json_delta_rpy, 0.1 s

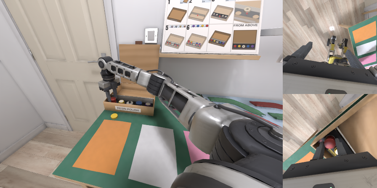R 588 -256 61, 0 0 -100, 21 -98 0, 35. L 329 233 379, 0 0 -100, 0 -100 0, 110. Base. Head -42 30. Camera 107 -61 371, 64 -58 -50, -67 -74 0

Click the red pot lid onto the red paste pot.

{"right": {"position": {"x": 0.1, "y": 0.0, "z": -2.7}, "grip": 0.26}}
